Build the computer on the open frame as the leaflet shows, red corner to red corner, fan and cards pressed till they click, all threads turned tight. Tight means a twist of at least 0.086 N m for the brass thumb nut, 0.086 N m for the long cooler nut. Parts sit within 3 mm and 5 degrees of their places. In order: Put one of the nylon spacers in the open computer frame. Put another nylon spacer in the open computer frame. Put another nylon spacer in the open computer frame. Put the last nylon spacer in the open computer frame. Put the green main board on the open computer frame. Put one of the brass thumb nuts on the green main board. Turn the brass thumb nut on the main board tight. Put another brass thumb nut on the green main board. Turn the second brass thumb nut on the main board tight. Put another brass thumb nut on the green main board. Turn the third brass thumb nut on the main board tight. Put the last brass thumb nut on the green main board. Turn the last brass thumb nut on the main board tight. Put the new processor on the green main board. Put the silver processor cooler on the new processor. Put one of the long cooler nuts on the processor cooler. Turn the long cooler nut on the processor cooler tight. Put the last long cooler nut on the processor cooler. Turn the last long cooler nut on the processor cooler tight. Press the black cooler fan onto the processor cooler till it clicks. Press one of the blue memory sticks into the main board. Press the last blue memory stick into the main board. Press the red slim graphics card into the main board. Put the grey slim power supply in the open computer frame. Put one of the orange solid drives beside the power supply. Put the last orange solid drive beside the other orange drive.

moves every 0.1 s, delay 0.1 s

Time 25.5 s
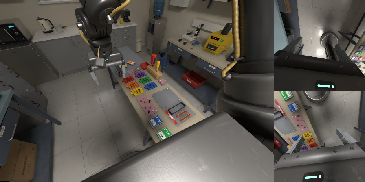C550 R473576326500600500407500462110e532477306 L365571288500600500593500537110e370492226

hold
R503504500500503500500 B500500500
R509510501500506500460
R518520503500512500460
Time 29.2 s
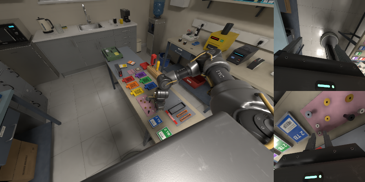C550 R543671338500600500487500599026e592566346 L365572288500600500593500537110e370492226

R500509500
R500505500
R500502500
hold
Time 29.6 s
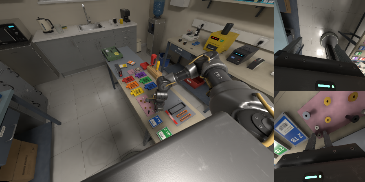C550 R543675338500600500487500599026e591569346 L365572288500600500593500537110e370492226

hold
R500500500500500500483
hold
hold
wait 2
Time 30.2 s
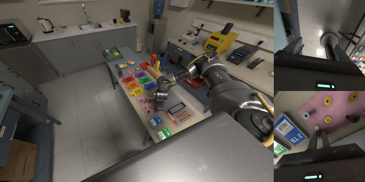C550 R543676339500600500487500599011e592569346 L365572288500600500593500537110e370492226

hold
R500500500500500500497
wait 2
R501484502
R503469505500501500500
R507469512501502500500
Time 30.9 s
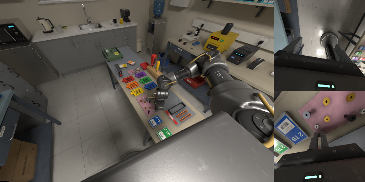C550 R543671339500600500487500599010e592567346 L365572288500600500593500537110e370492226

R512477519500503500500
R518485529500503500500
R523491538500504500500
R527494544500506500500
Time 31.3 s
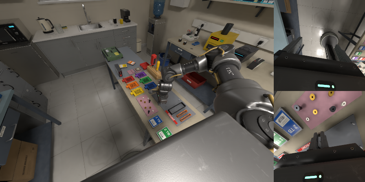C550 R549662349500600500492500600010e599560344 L365572288500600500593500537110e370492226

R528495547500506500500e511490495
R529497548500506500500
R529498548500506499500
R529499548501506499500
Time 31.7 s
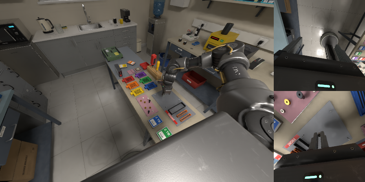C550 R562661369500600499501501600010e604556342 L365572288500600500593500537110e370492226

R527500547501506500500
R526504543500506500500
R524507540500505500500
R519512532501504499500
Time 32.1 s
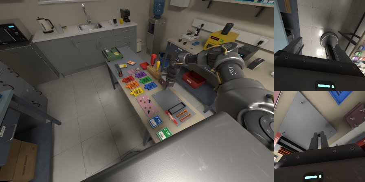C550 R573661388499600499510501600010e601558343 L365572288500600500593500537110e370492226

R514514524501503499500
R509512515
R505508508
R502505503
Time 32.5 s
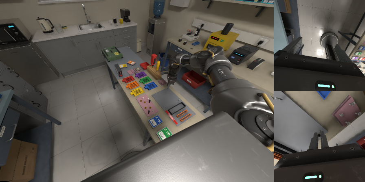C550 R579666397500600499513501599010e593563346 L365572288500600500593500537110e370492226

hold
hold
hold
hold
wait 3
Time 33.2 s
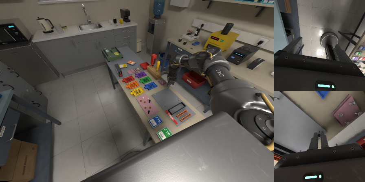C550 R579667398500600500513500599010e592564347 L365572288500600500593500537110e370492226

hold
R501500500
R503500499
R504500499
hold
R501501500
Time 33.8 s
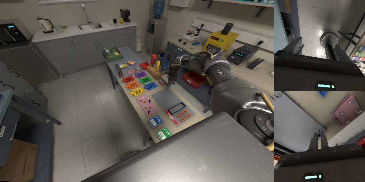C550 R580667398500600500513500599010e592564346 L365572288500600500593500537110e370492226

R500503500500501500500
R500505500
R500505500
R500505500
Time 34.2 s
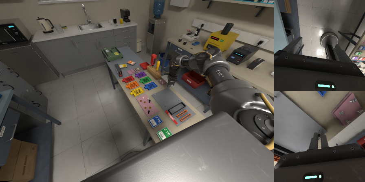C550 R581669398500600500514500599010e592565346 L365572288500600500593500537110e370492226

R500500500
hold
hold
R500500500
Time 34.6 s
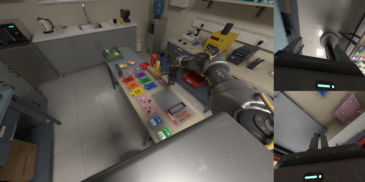C550 R581669398500600500514500599010e592566346 L365572288500600500593500537110e370492226

hold
hold
R500501500
R500502501
hold
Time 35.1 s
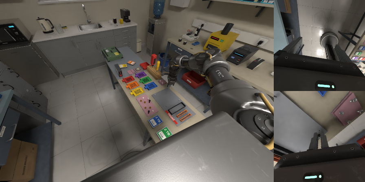C550 R581669398500600500514500599010e592566347 L365572288500600500593500537110e370492226

R499502500
hold
hold
R499502499
hold
